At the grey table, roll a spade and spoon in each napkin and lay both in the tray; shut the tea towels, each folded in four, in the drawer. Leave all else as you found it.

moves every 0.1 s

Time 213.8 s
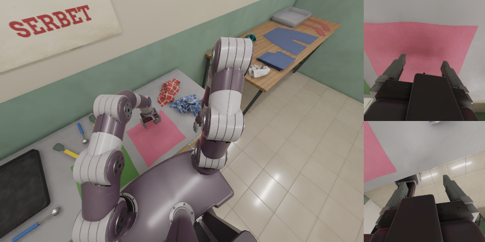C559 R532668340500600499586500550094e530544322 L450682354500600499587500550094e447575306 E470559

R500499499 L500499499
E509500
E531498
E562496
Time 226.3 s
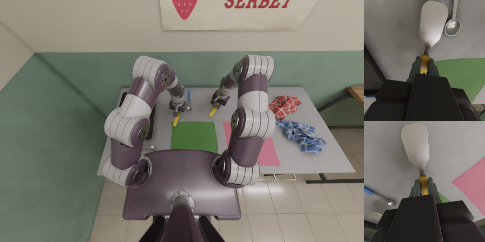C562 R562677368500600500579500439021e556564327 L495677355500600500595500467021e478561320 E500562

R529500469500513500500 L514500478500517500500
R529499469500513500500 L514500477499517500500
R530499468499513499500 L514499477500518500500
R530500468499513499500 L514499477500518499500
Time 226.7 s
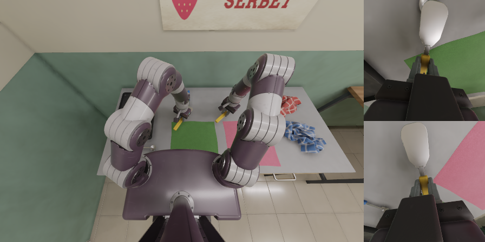C562 R575677355500600501565501424021e565560321 L501677345499600500582501443021e483559315 E500562

R529500469499513500500 L514500477499517499500
R529500470500513500500 L514500478500517500500
R528500470500513499500 L513501478500518500500
R527500471499513499500 L513501479500518500500
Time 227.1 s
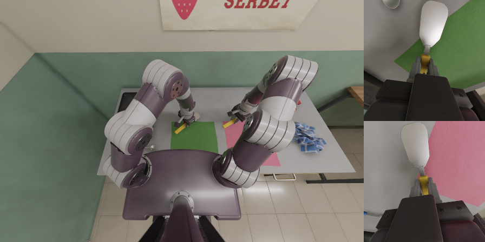C562 R588678342499600501549501413021e574558314 L507678336500600500564500423021e488558310 E500562

R525500473499513500500 L512500480499517500500
R523500475500513500500 L512500481499517500500
R521500477500513499500 L511500483500517499500
R519500479499513499500 L509500485500517499500
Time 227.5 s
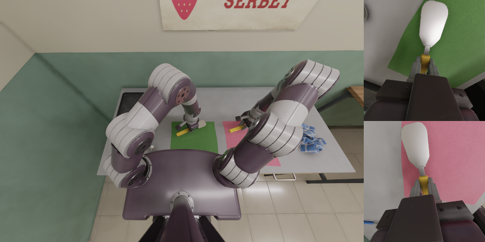C562 R598679331499600501531501405021e581557309 L513678328500600500541500409021e492558306 E500562

R516500482499513500500 L508501487500518500500
R514501485500512500500 L507501489500518500500
R511501488500513499500 L505501490500517500500
R507501490500512499500 L503501492500516500500
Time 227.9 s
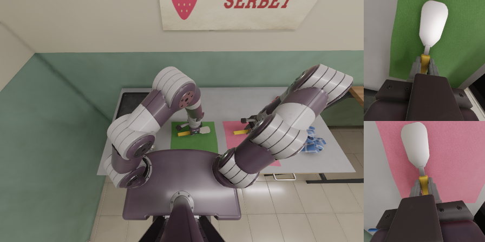C562 R604679325500600500511500401021e586557305 L516679323500600500516500401021e495558304 E500562

R505502493500508500500 L502503495500511500500
R504503495500504500500 L502504496500505500500
R503506496500502500500 L502506497500502499500
R502508496 L502508497500502499500
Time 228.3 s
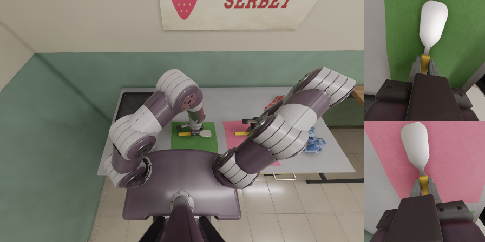C562 R607682322500600500503500400021e588559304 L517681322500600500504500400021e496560303 E500562

R501508497500501499500 L501509497500502500500
R501508497500502499500 L501509497500503500500
R501507498500502500500 L500508498
R500505498500502500500 L500506498501502500500
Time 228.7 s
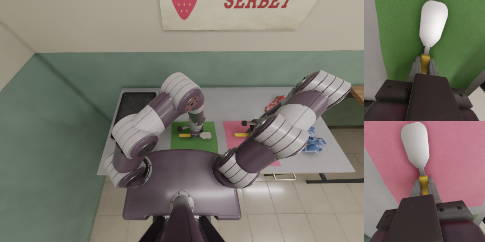C562 R607686321500600500500500400021e590562305 L518686321500600500501500400021e499563304 E500562

R500502498 L499503499
L499500499
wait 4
L499499500
hold
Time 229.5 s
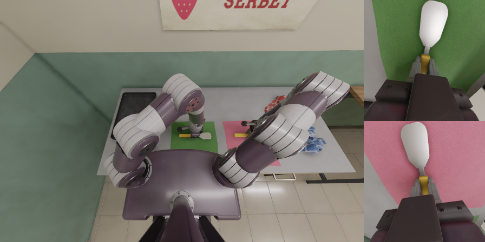C562 R608686321500600500499500400021e591563305 L518687321500600500500500400021e499564304 E500562

hold
hold
R499499499500500500513 L499499499500500500513
hold
hold
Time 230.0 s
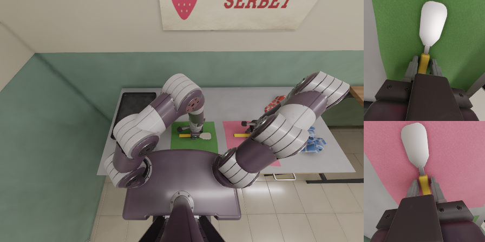C562 R608687321500600500499500400034e591563305 L518687321500600500500500400034e499564304 E500562

hold
R499496500500499500500 L498497499
R498491500500498500500 L498492499
R497485500500497500504 L497486498500500500504
R496480501500497500500 L495482497
